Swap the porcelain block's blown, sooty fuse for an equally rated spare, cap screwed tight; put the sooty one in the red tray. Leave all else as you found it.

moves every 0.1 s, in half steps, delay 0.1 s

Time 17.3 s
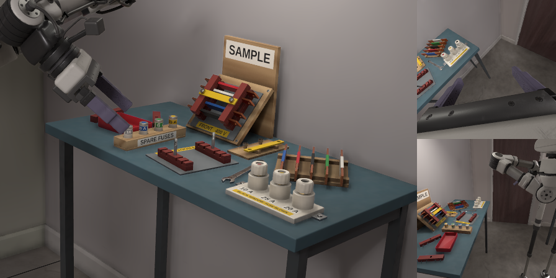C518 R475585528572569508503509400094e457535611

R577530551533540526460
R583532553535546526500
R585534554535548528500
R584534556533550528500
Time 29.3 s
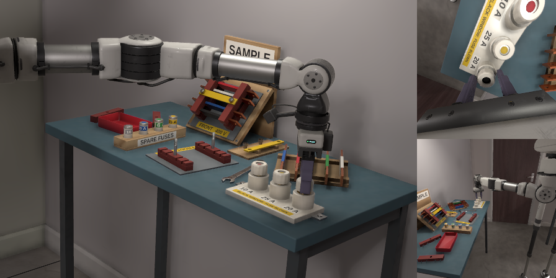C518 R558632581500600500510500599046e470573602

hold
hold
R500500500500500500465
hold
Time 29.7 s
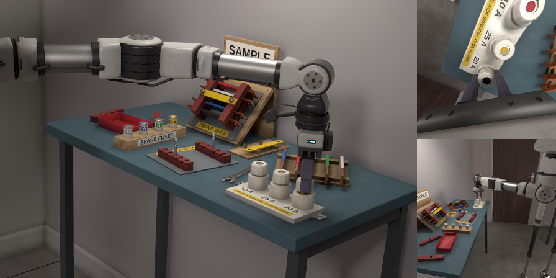C518 R558632581500600500510500599033e470573602

hold
R500500500500452500500
R500498500500406500500
R500498500500390500500
R500498500500390500500
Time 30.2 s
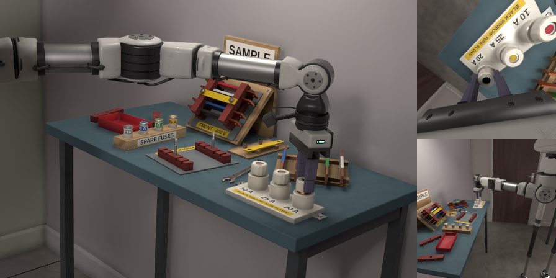C518 R558632581500600500457500590033e470573603

R500498500500388500500
R500500500500388502500
R500500500500388502500
R500500500500388502500
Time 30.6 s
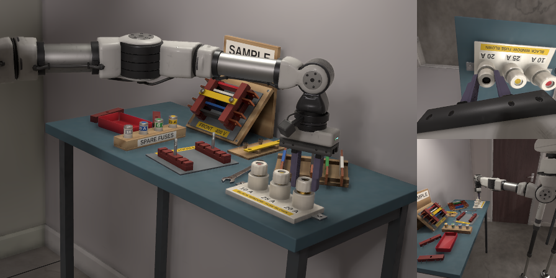C518 R558632581501600500404501529033e470573603

R500500500500388502500
R500500500500388502500
R500500500500388502500
R500500500500388502500
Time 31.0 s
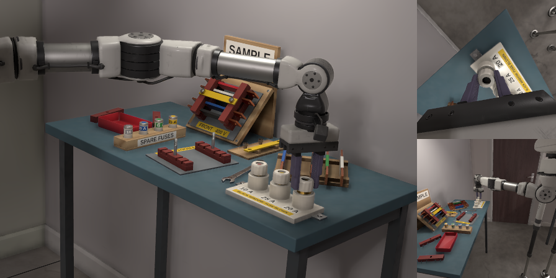C518 R558632581501600500414501449033e470572603

R500500500500388502500
R500500500498388502500
R500500500498386502500
R500500500498386502500
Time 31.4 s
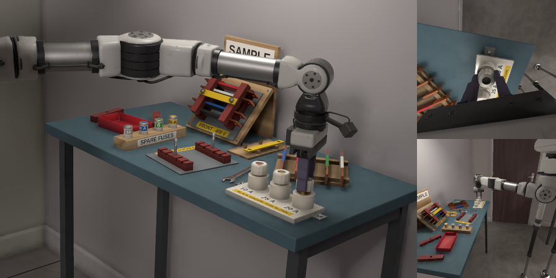C518 R558632581501600501480501402033e470572603

R500500500498388502500e502508496
R500500500498388502500
R500500500498388502500
R500500500498388500500
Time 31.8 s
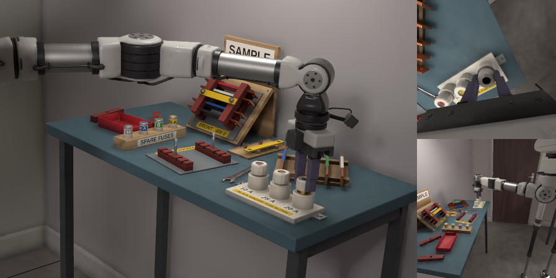C518 R558631581500600501559501419033e470573602

R500500500498388500500
R500500500498388500500
R500498500498388500500
R500498500498388500500
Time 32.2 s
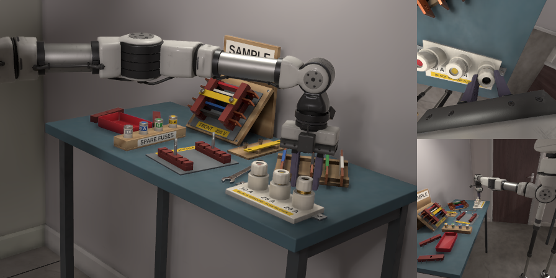C518 R558631581500600500599500489033e470572602

R500498500500388500500
R500496500500388500500
R500496500500388500500
R500496500500396500500
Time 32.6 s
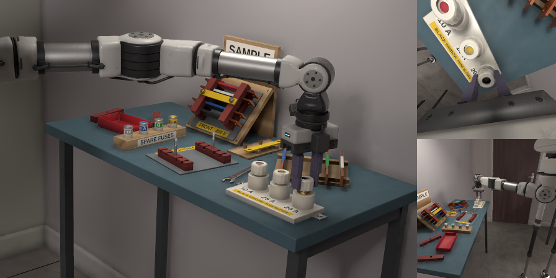C518 R558631581500600500575500566033e470572603

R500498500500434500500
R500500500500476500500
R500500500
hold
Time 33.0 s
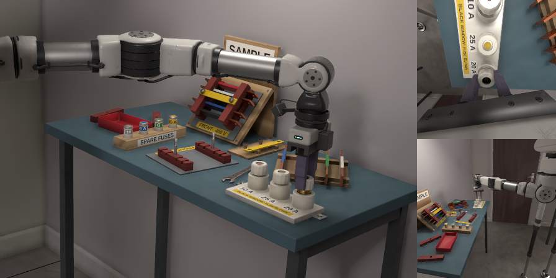C518 R558631581500600500552500585033e470572603

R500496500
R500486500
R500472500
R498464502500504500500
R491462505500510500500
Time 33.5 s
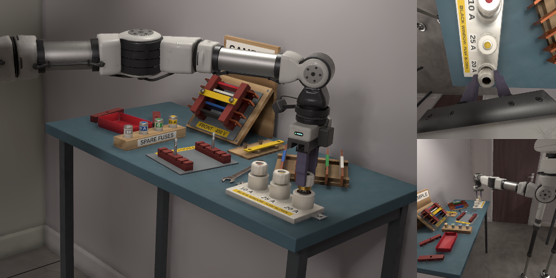C518 R558627581500600500553500585034e470569603

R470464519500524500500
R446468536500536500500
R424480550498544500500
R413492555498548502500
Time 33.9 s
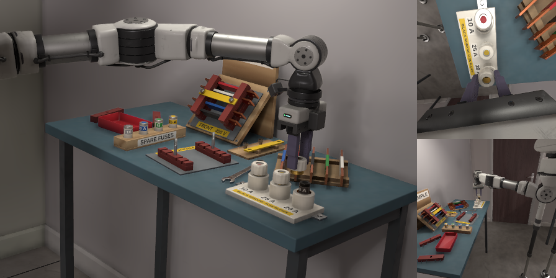C518 R550620586501600500569499573033e462565620

R409498556500552502500
R409500556500552500500
R411498557500552500500
R411500559500552502500
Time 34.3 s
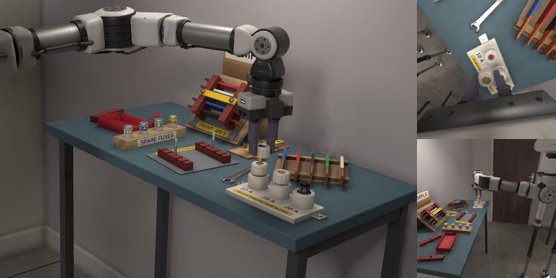C518 R531619599501600500591499542033e447563641

R409502558500552502500
R411508557500550500500e414510565
R418528551500550500500e419522555
R431552545500550502500e433532543
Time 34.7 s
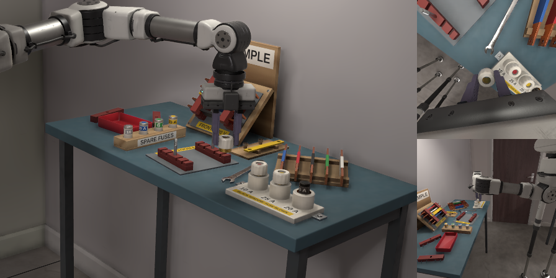C518 R513621611501600500600499506033e429565655

R454572529500548502500e457544527
R478578514500544500500e478542514
R494566503500532500500e496532504
R498546500500518500500
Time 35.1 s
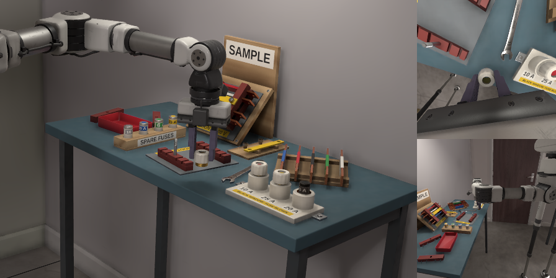C518 R504636617500600500596500472033e423573659

R500530500500508500500
R500522500
R500512500
hold
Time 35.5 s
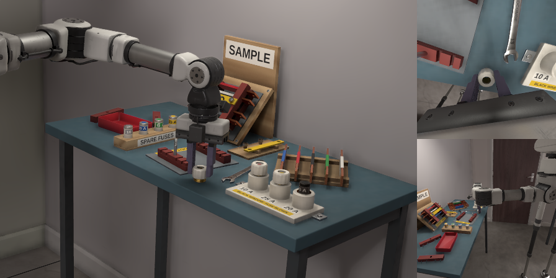C518 R504642617500600500594500466033e423575659

hold
R500504500500500500515
hold
hold
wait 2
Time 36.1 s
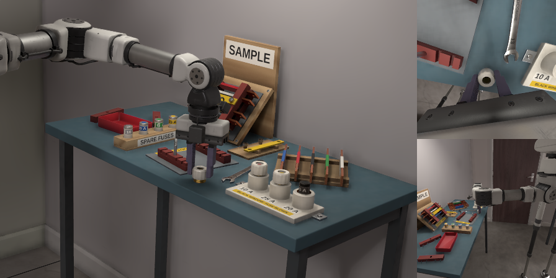C518 R504642617500600500594500466048e423576659

hold
R500486500
R500464500
R506436497500512496500
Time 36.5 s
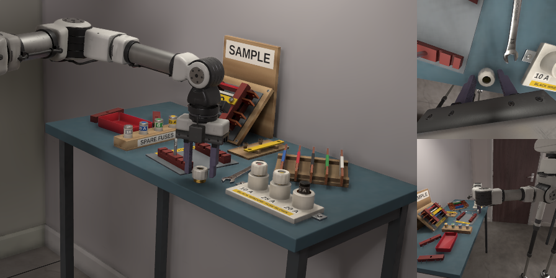C518 R504639617500600500594500466048e423574659

R515414494501530490500
R534414480502544486494
R561432462504550484500
R582458449506550485500
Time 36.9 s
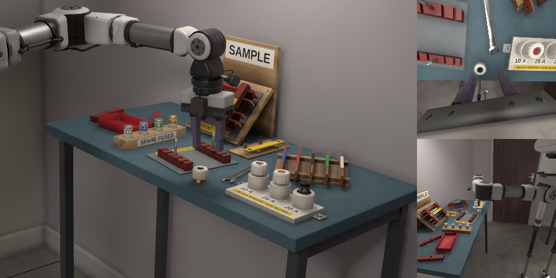C518 R512622612509600500580493441044e426566657

R591482442508550485500
R595496440510550485500
R597500438510550485500
R597500438510548483500
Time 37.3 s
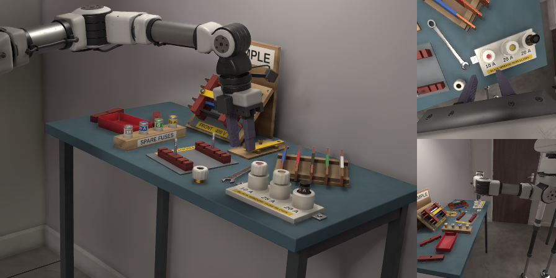C518 R532619599520598501552490415042e442566646

R595502438512548483500
R595504440514548483500
R593508442516546484500
R576516452514540485500
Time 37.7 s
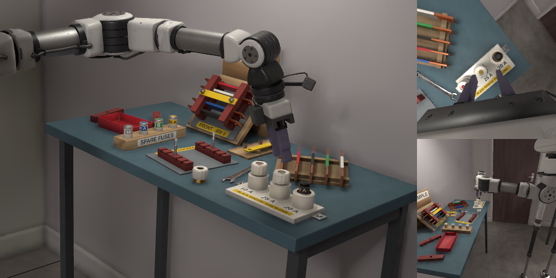C518 R552620586531595501517495402042e455567632

R552524470511530489500
R528524485507518493500
R511514495
hold
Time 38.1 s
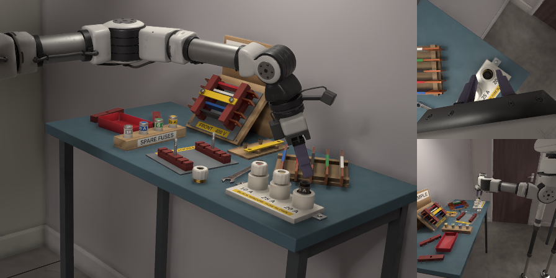C518 R559624581536593501502500400042e459569627

R500500500500500500500
hold
hold
R500514500
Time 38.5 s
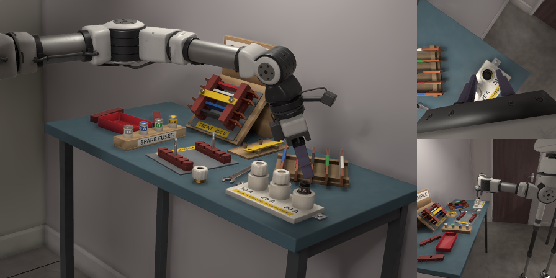C518 R559624581536593501502500400042e459569627

R500528500
R502532500
R502526500
R500522500
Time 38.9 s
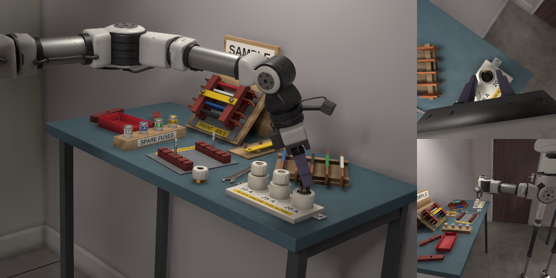C518 R559629581536593501502500400042e459572626

R500520500
R500512500
R500504500
hold
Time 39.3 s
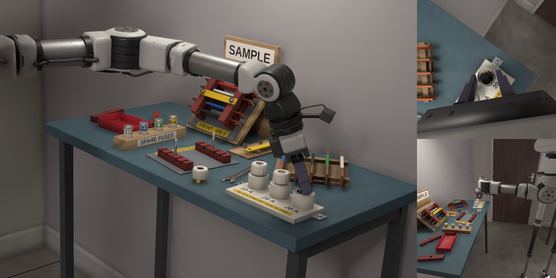C518 R559632581536593501502500400042e459574626

R500500500500500500460
R500500500500500500460
R500500500500500500460
hold
R500500502500500500461
hold
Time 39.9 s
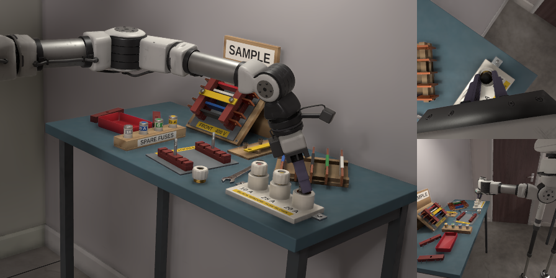C518 R559632581536593501502500400021e459574627

R500500500
hold
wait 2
R500480500
R500460500
